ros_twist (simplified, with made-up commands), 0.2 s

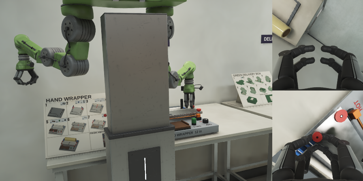R 314 -501 111, -1 -2 -100, -74 67 0, 19, tips 18 -18 145, 18 17 146, -18 5 146, -18 -5 146. L 497 493 311, 0 0 -100, -57 82 0, 14, tips 18 15 131, 18 -15 131, -18 -15 130, -18 15 131. Base. Camera -980 281 462, 94 -30 -15, -31 -95 -4

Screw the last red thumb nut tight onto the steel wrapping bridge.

right_twist: {linear: {x: 0.022, y: -0.027, z: 0.000}, angular: {x: -0.01, y: -0.04, z: -1.98}}
right_gripper: {position: 0.005}
right_thumb: {thumb_x: 0.000, thumb_y: 0.000, thumb_z: 0.000}
right_index: {index_x: 0.000, index_y: 0.000, index_z: 0.000}
right_middle: {middle_x: 0.000, middle_y: 0.000, middle_z: 0.000}
right_ring: {ring_x: 0.000, ring_y: 0.000, ring_z: 0.000}
left_twist: {linear: {x: 0.000, y: 0.000, z: 0.000}, angular: {x: 0.00, y: 0.00, z: 0.00}}
left_gripper: {position: 0.014}
left_thumb: {thumb_x: 0.000, thumb_y: 0.000, thumb_z: 0.000}
left_index: {index_x: 0.000, index_y: 0.000, index_z: 0.000}
left_middle: {middle_x: 0.000, middle_y: 0.000, middle_z: 0.000}
left_ring: {ring_x: 0.000, ring_y: 0.000, ring_z: 0.000}
cmd_vel: {linear: {x: 0.000, y: 0.000}, angular: {z: 0.00}}
